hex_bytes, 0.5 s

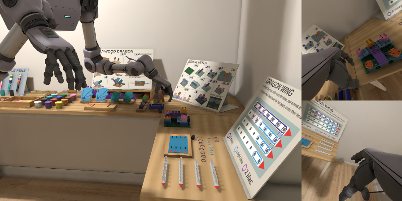R -222 107 616, 0 100 0, 88 0 -48, 96, tips 15 -12 123, 26 105 124, 5 106 125, -16 106 122, -40 102 103. L 69 323 1297, 0 100 0, -100 0 -3, 26, tips 15 -19 124, 23 -77 126, 5 -44 75, -11 -40 66, -27 -38 60. Base. Camera 414, 0 25 97, 100 1 0

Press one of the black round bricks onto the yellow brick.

8008008008008008000008008008008008008008008008008008008008008008006AD87789B80280A668D978007B07F47F58787F4800800800800800800800800800800800800
